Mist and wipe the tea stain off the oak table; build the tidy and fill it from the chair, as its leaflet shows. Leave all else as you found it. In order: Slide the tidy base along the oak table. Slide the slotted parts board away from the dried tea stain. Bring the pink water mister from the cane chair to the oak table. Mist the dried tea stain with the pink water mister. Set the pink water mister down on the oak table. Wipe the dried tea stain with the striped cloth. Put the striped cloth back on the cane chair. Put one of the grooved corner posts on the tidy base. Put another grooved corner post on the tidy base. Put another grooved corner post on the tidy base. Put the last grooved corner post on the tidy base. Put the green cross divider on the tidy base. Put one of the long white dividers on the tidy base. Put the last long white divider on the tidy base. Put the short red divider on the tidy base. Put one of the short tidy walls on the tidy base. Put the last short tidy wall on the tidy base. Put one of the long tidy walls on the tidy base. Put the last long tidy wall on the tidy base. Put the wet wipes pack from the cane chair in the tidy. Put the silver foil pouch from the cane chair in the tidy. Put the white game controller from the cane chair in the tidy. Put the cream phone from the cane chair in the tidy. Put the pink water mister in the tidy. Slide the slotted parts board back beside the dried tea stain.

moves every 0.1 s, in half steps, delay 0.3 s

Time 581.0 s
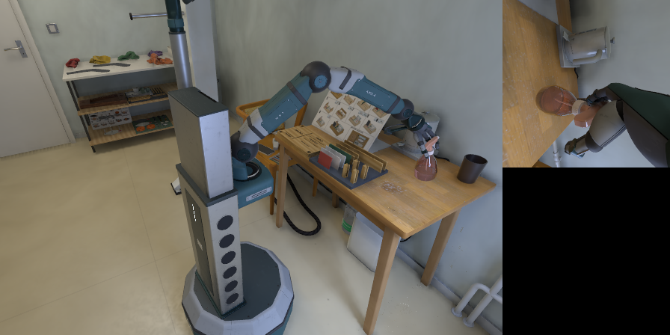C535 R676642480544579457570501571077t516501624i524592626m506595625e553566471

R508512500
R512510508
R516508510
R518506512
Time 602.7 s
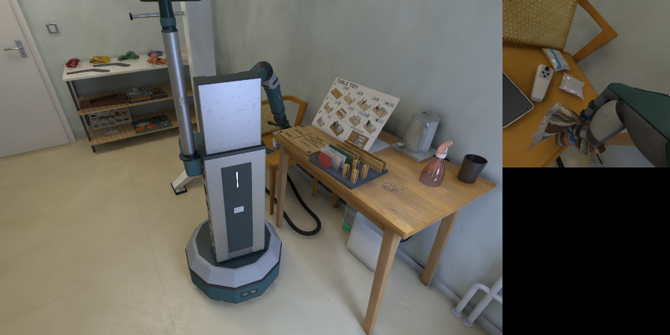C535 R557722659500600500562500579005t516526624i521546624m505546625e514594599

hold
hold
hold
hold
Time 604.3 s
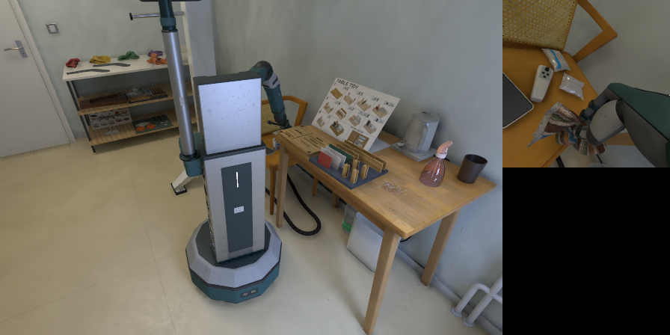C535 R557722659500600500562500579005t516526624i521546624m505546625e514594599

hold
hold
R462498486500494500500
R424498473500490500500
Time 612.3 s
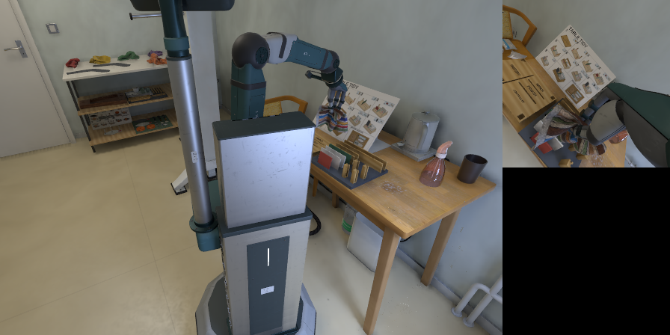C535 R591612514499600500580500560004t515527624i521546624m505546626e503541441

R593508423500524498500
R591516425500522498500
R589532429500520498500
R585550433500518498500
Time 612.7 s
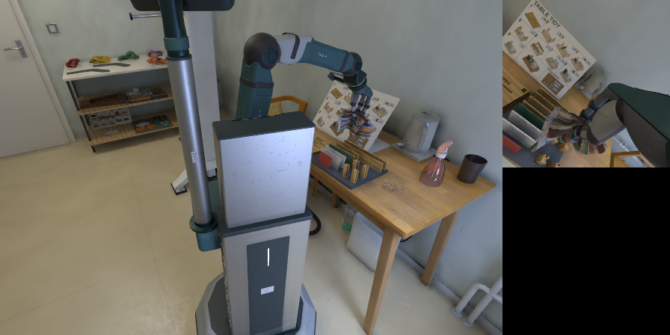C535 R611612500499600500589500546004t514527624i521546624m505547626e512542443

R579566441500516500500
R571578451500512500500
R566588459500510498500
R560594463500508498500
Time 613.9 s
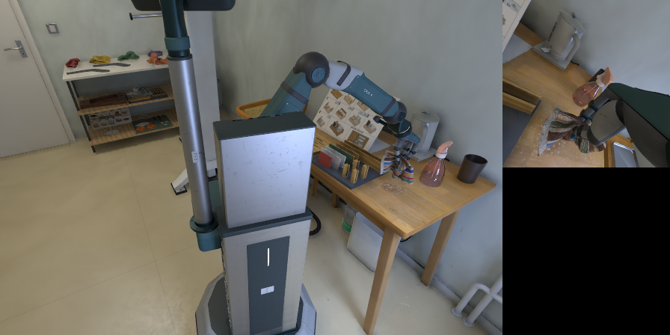C535 R647647476500600500597500523004t513527624i521545624m506547626e544555448

hold
hold
R500500498
hold
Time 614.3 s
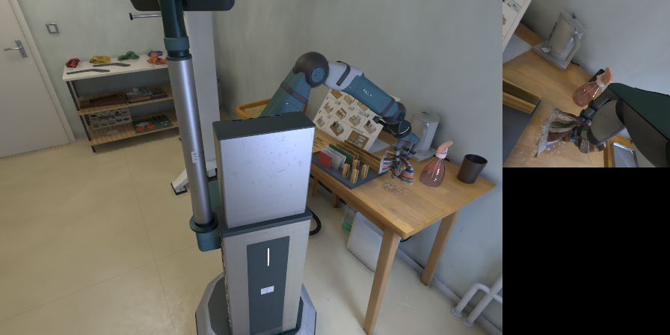C535 R647647476500600500597500523004t513527624i521545624m506547626e544555448

hold
hold
hold
hold
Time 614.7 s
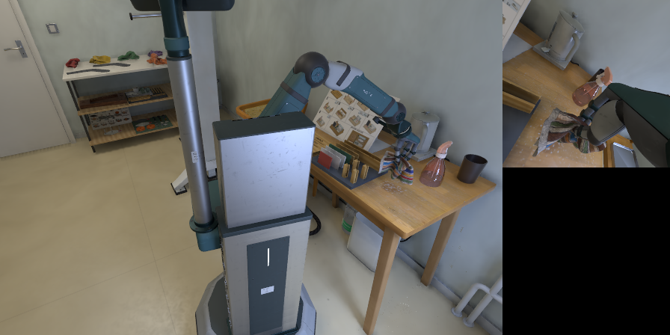C535 R647647476500600500597500523004t513527624i521545624m506547626e544555448

hold
hold
hold
hold
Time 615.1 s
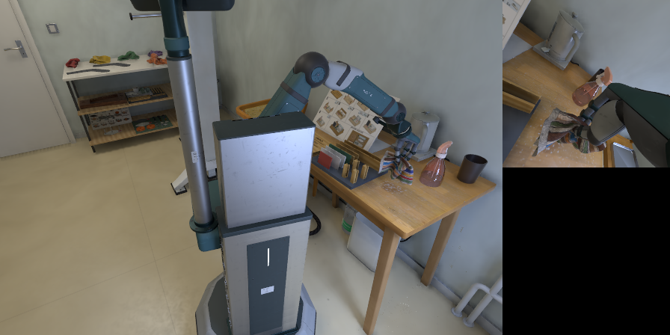C535 R647647476500600500597500523004t513527624i521545624m506547626e544555448

hold
hold
hold
hold
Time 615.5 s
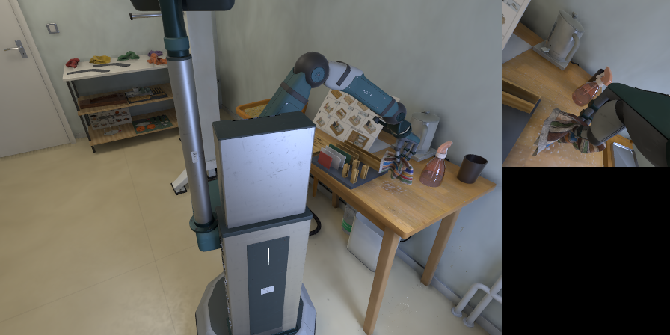C535 R647647476500600500597500523004t513527624i521545624m506547626e544555448

hold
hold
hold
hold
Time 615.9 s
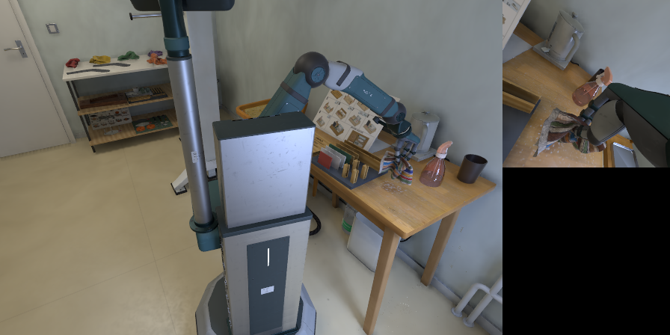C535 R647647476500600500597500523004t513527624i521545624m506547626e544555448

hold
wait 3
R512532514500498500500
R526566530500496500500
R532584538500496500500
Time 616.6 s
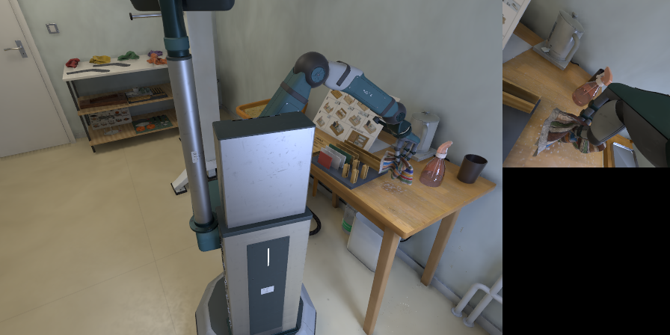C535 R647647476500600500597500523004t513527624i521545624m506547626e544555448

R528580536500496500500
R518570532500494498500
R508562528
R498550524500496500500
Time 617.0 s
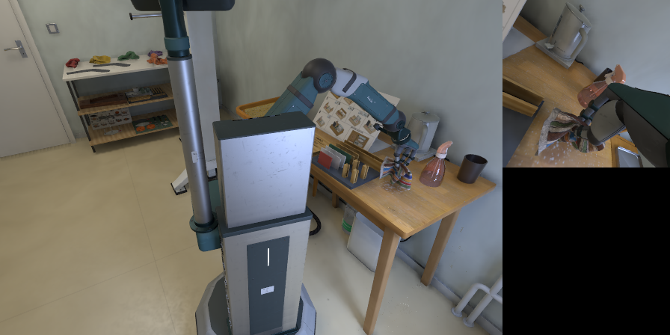C535 R653660482500600500597500525004t513527624i521545624m506547626e554563452

R492540520500496500500
R490538518
R492536514
R506524488500502500500
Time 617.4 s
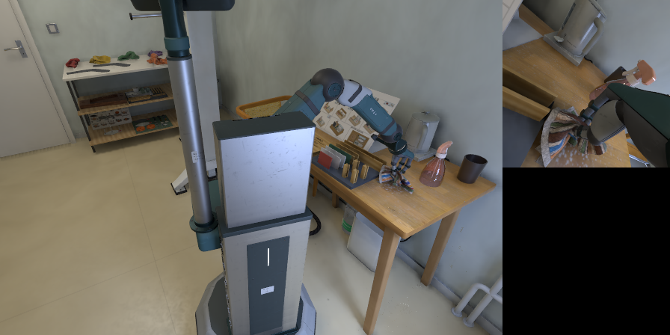C535 R654672487499600500596501529004t513527624i521545624m506547626e559569455

R522512458500508498500
R529508440500512500500
R531506436500512500500
R527506434500512500500
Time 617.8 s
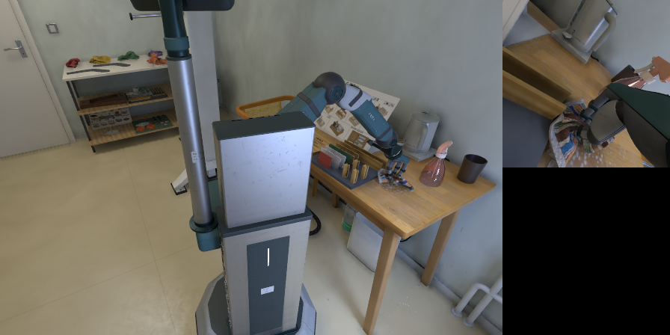C535 R654677488500600500596500529004t513527624i521545624m506547626e560571456

R519506436500512500500
R493506456
R470506484
R460506518500496500500
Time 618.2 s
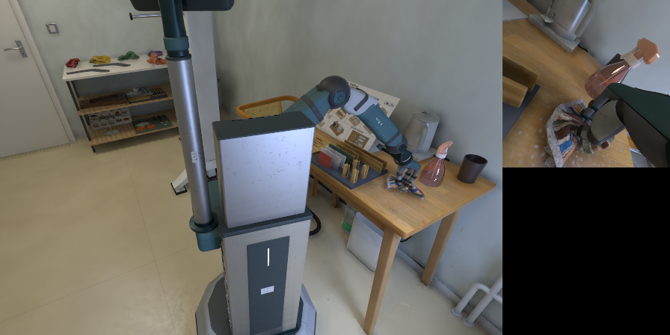C535 R659678476500600500598500522004t513527624i521545624m506547626e563573451

R463506544500490500500
R465506560500488502500
R463506564500488502500
R461506564500488500500
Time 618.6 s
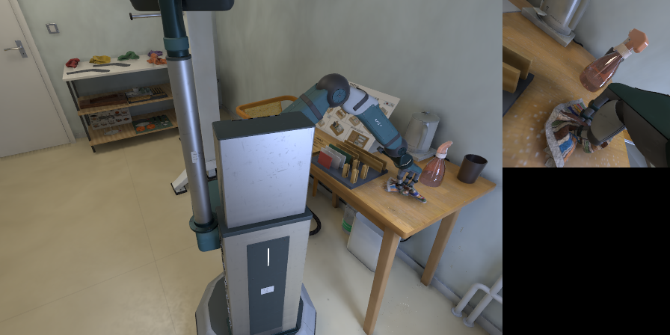C535 R656678472501600500598499520004t513527624i521545624m506547626e561570449

R461506554500488500500
R462506518500496502500
R470506480500502502500
R491506454500508500500
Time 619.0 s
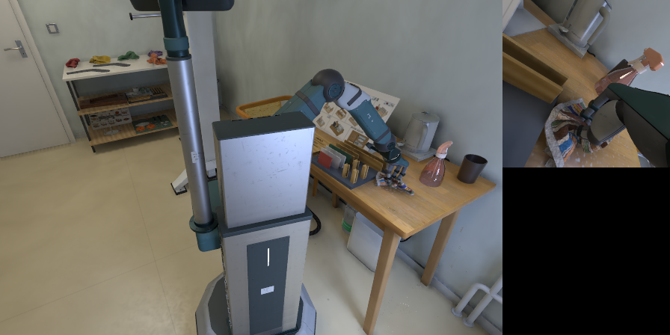C535 R649678484501600500596499528004t513527624i521545624m505547626e558568454

R513506446500512500500
R518506462
R508506484500504502500
hold
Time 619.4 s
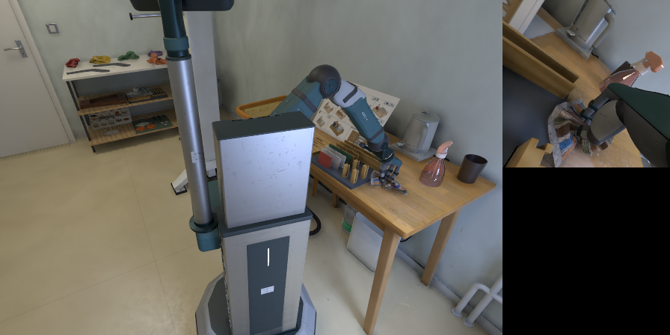C535 R644678483501600500596499528004t513527624i521545624m506547626e555565453

hold
R514506472500506500500
R525506448500510500500
R533506434500512500500
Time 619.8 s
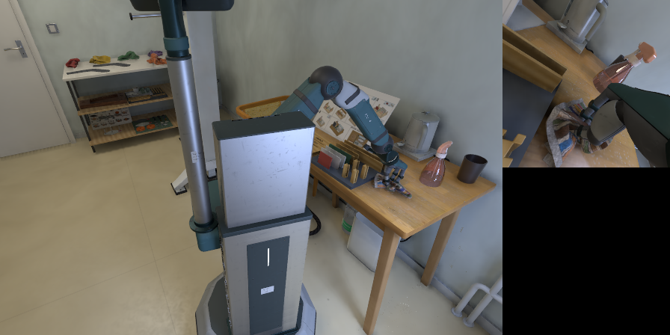C535 R646678478500600500597500525004t513527624i521545624m506547626e556565452

R525506438500512500500
R497506454500508500500
R468506476
R456506511500496500500
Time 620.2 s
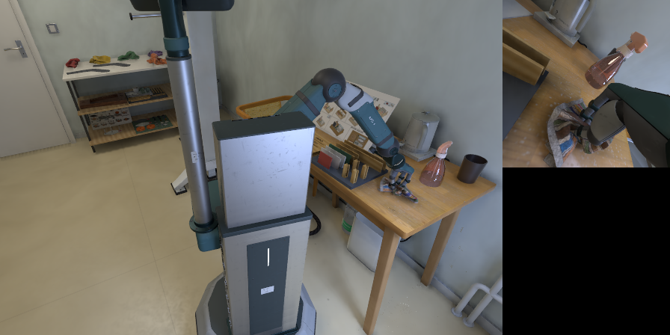C535 R651678469500600500598500518004t513527624i521545624m506547626e559567447

R460506542500490500500
R465506560500488502500
R465506564500488502500
R463506564500486502500
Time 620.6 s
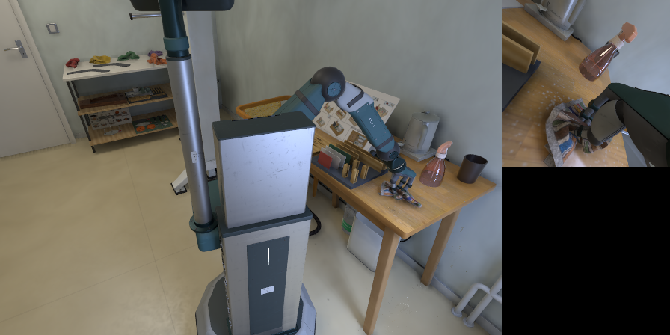C535 R646678465501600500599499517004t513527624i521545624m506547626e556564446

R463506560500488500500
R462506526
R464506486500502500500
R485506456500510502500
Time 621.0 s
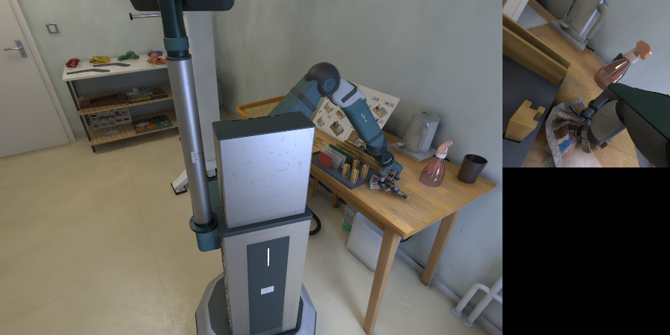C535 R639678479500600499596500527004t513527624i521545624m505547626e552562452

R513506442500514502500
R529506438500514502500
R531502436500514500500
R529490442500512500500
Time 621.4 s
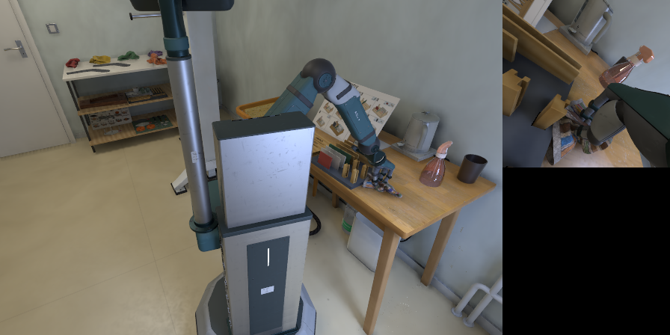C535 R634678477501600500597499526004t513527624i521545624m506547626e550560451

R525470452500510500500
R516440470
R504416486
R502404494t505528491
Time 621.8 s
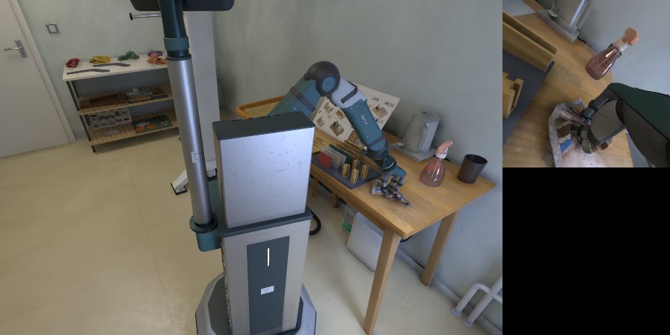C535 R641676464500600500599500516004t513527624i521545624m506547626e552560445

R502404496
R500406498
R500412500
R500444500
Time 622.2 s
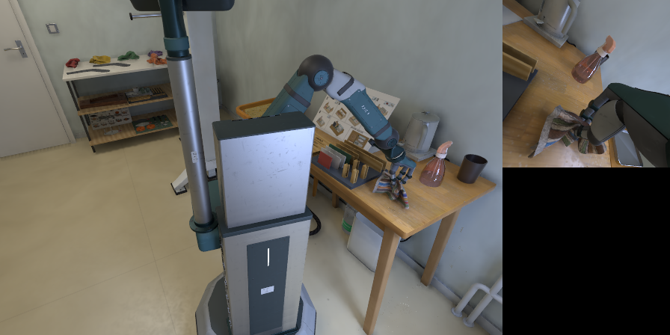C535 R642659461500600500599500514004t512527624i521545624m506548626e542553443

R500480500
hold
hold
hold
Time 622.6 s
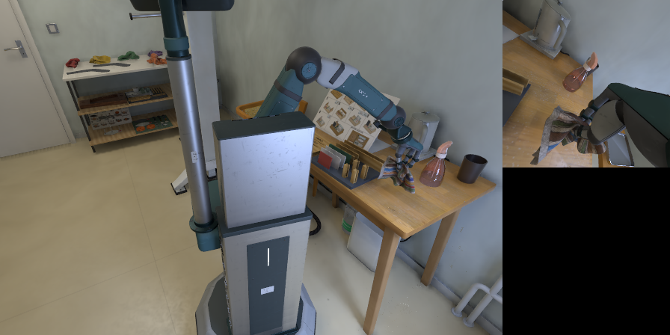C535 R642645461500600500599500514004t512527624i521545624m506548626e537550442

hold
hold
R500500502
hold
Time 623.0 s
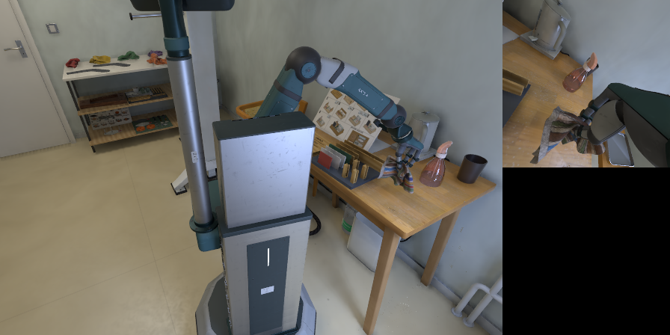C535 R642645461500600500599500514004t512527624i521545624m506548626e537550442

hold
hold
hold
hold
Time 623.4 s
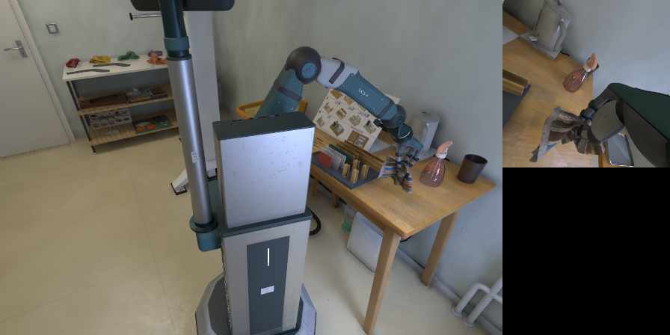C535 R642645461500600500599500515004t512527624i521545624m506548626e537550442

hold
hold
hold
hold
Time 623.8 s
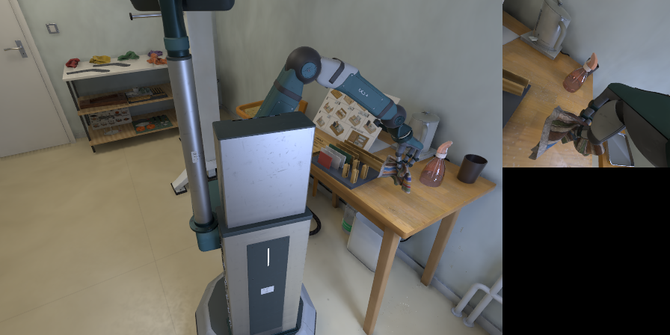C535 R642645461500600500599500514004t512527624i521545624m506548626e537550442

hold
hold
hold
hold
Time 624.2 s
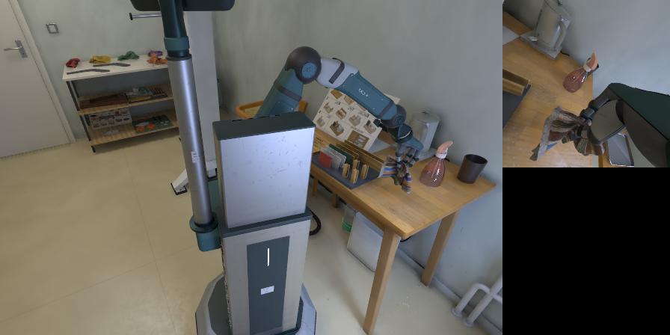C535 R642645461500600500599500514004t512527624i521545624m506548626e537550442

hold
R500458498
R500414500
R498390500
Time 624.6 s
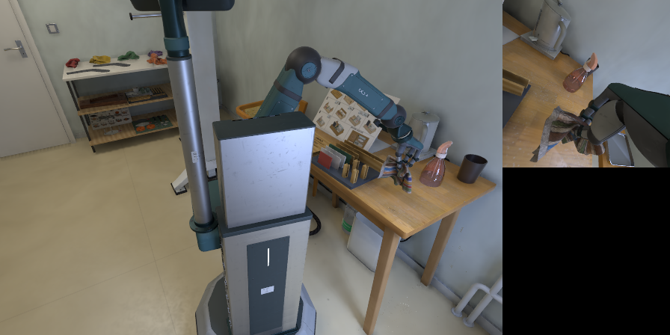C535 R642645461500600500599500514004t512527624i521545624m506548626e537550442

R500398500
R502436500
R500476500
hold
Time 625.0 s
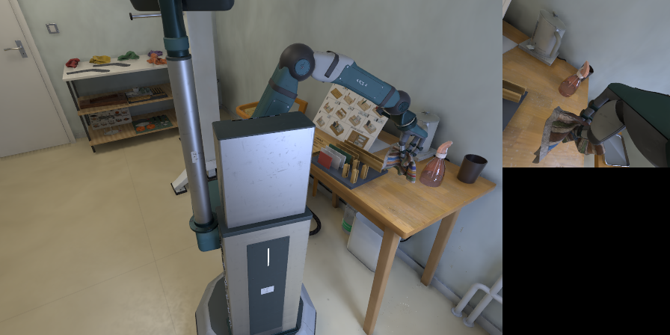C535 R642631461500600500599500514004t512527624i521545624m506548626e532548442

R500500500
hold
B501500501
B508500502
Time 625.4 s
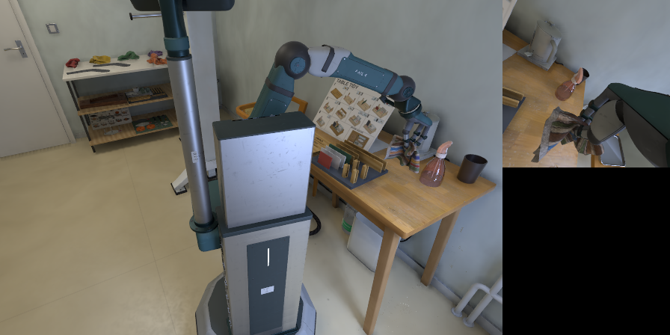C535 R642622461500600500599500514004t512527624i521545624m506548626e529547441

B519500505
B531500508
B541500512
B549501515
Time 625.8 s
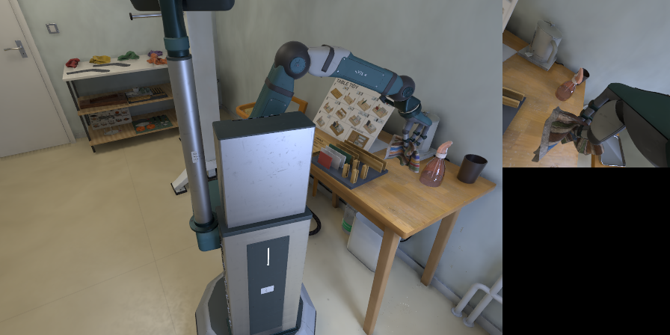C535 R641622463500600500599500515004t512527624i521545624m506548626e528547445

R500500500 B557501517
B563501517
B568501517
B570501520
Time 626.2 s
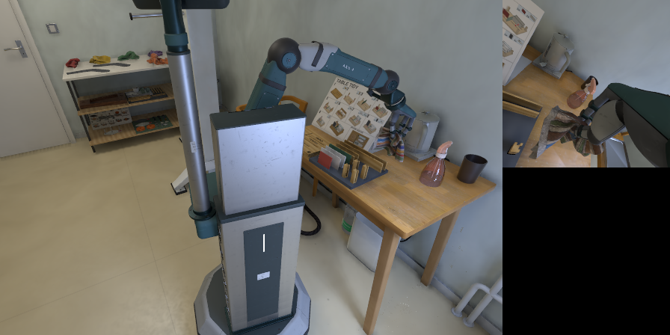C535 R635622486500600500598500519004t513527624i521545624m506548626e522547465

B570501519
B567501519
B563501518
B557501516
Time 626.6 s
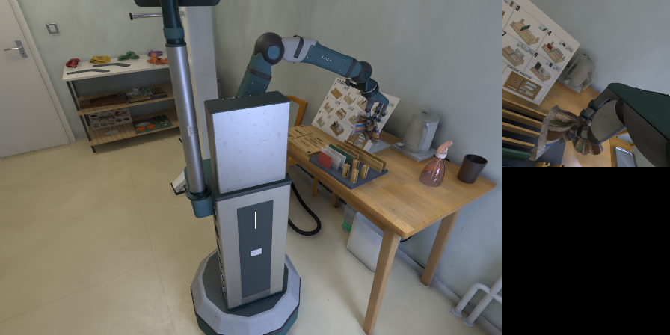C535 R625622515500600500597500523004t513527624i521545624m506548626e514547486

B550501513
B541501511
B531501508
B520500504
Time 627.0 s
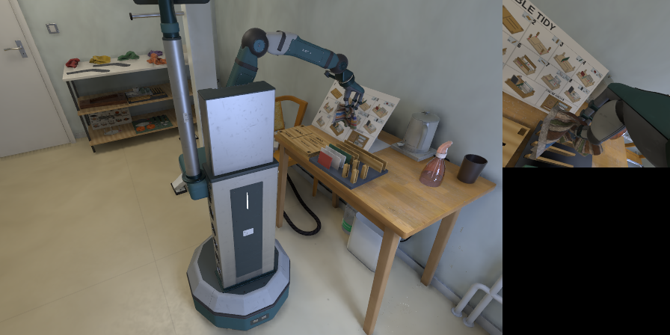C535 R612622547500600500596500528004t513527624i521545624m506548626e503547512

hold
hold
hold
R500500500 B501500500
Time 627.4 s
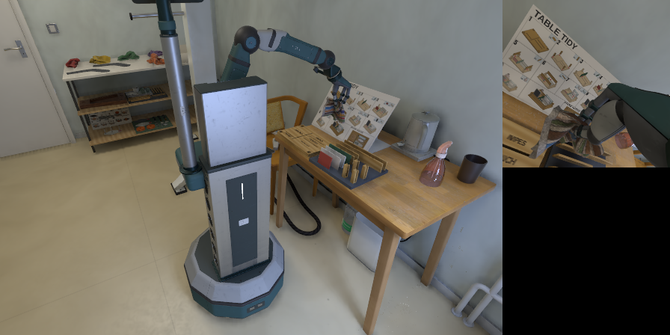C535 R605622564500600500595500530004t513527624i521545624m506548626e497547526

R498500504
R488512532500494500500
R475526572500484500500
R467534598500480500500
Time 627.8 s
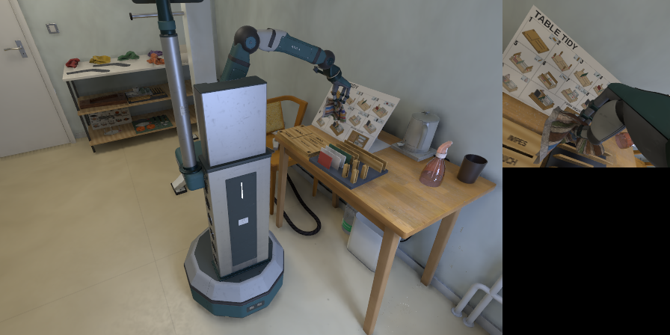C535 R605622564500600500595500530004t513527624i521545624m506548626e497547526

R463534604500478500500
R459536604500478500500
R455536605500478500500
R449536605502480500500
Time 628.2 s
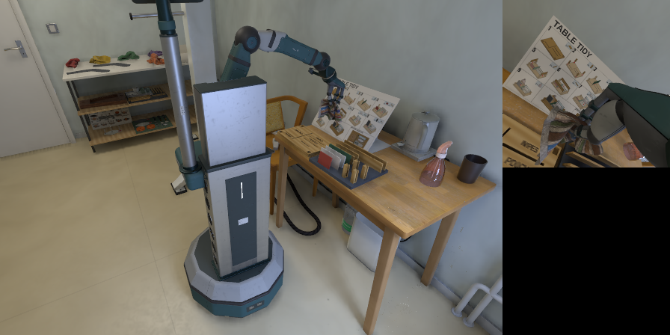C535 R601627576500600500592500539004t513527624i521545624m506548626e498547529

R445536601502480500500
R443534599502480500500
R439534597500478500500
R435534595500478500500
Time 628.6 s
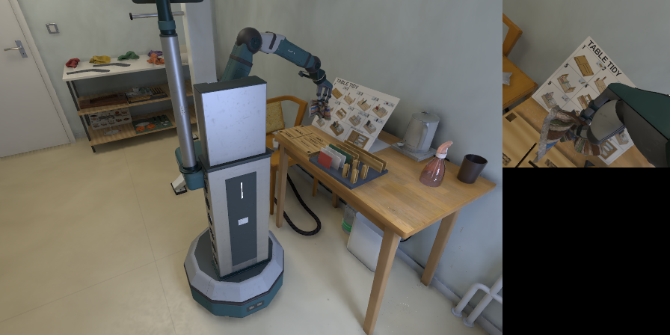C535 R591635599500600500584500554004t514527624i521545624m506548626e499550537

R431536593502480500500
R429536591502480500500
R427536587500480500500
R429544583500480500500
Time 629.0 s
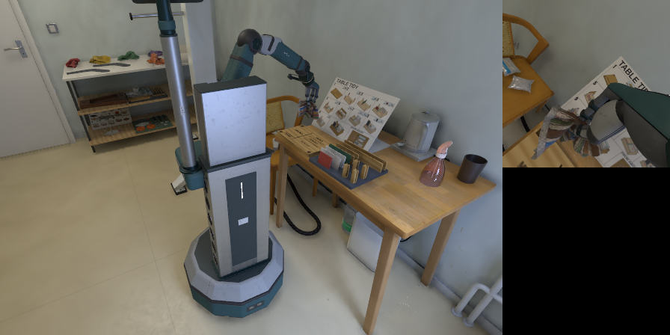C535 R578643618500600499575500566004t515527625i521545624m506548626e499552545

R433558577500482500500
R443576567502486500500
R457590553502488500500
R470602540500492500500
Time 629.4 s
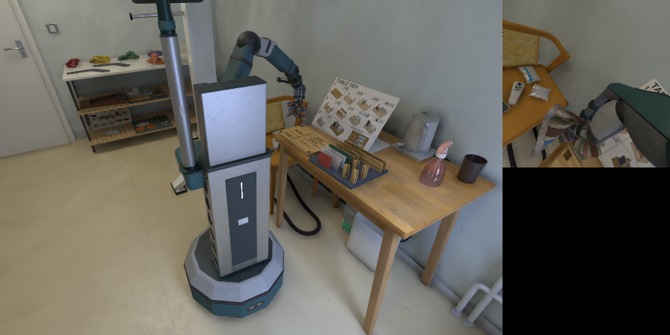C535 R566650633500600499566500575004t515527625i521545624m506547626e498555551

R480608530500494500500
R484612526502496500500
R488610524502496500500
R488610522
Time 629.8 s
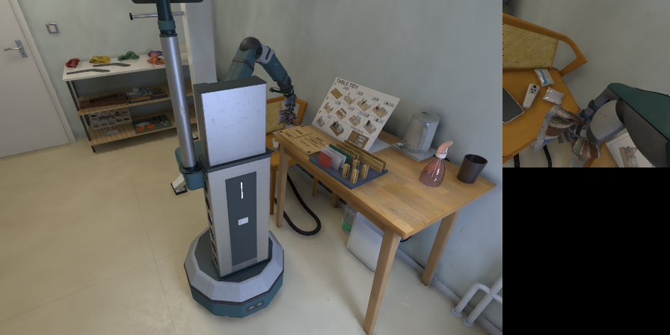C535 R557671645500600499558501581004t515527625i521545624m506547626e502566565

R488612522502496500500
R488612522
R490610522500496500500t502528490
R490610522500496500500
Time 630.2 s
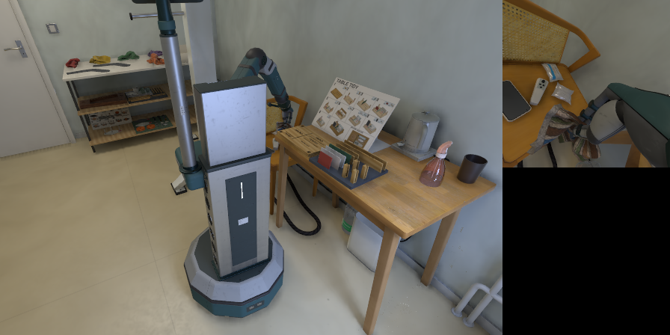C535 R554691649500600499557501582004t516527625i521545624m506547626e506576573

R490608522502496498500
R492576514
R496532506
hold
